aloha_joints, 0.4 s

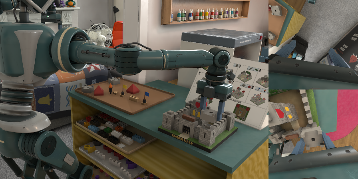R joints 83 118 -85 63 -87 91 -34, 81 -769 932, 0 0 -100, -35 -94 0, 54. L joints 127 42 -110 87 -63 98 -137, 478 233 1102, 0 0 -100, 0 100 0, 110. Torso joints 344. Base. Camera -820 -830 1322, 88 35 -33, 38 -93 2
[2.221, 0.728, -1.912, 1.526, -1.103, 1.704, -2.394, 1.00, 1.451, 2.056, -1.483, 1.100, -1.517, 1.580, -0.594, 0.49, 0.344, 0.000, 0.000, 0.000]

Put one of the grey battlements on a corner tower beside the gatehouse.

[2.221, 0.728, -1.912, 1.526, -1.103, 1.703, -2.394, 1.00, 1.463, 2.054, -1.534, 1.104, -1.504, 1.539, -0.591, 0.42, 0.344, 0.000, 0.000, 0.000]
